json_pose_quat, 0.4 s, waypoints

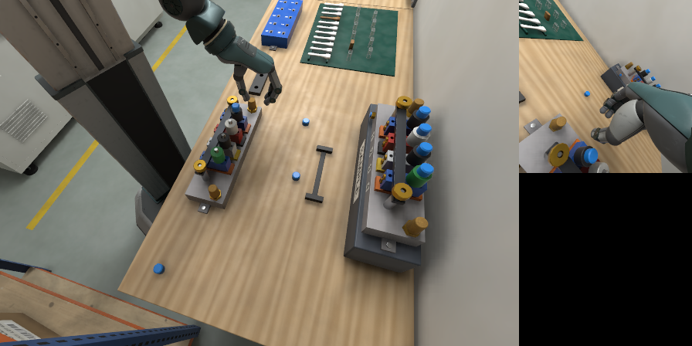R 362 189 125, 4 -6 -100, 81 59 0, 33, tips 15 23 125, 21 70 125, 4 71 125. Base. Camera 679 -116 524, -37 34 -86, 73 68 -5
{"arm": {"position": [0.362, 0.189, 0.125], "rotation": [0.033, 0.454, 0.890, -0.019], "gripper": 0.033, "thumb": [0.015, 0.023, 0.125], "index": [0.021, 0.070, 0.125], "middle": [0.004, 0.071, 0.125]}, "base": [0.000, 0.000, 0.000]}

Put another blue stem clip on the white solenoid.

{"arm": {"position": [0.438, 0.294, 0.035], "rotation": [0.000, 0.453, 0.892, 0.000], "gripper": 0.032}}
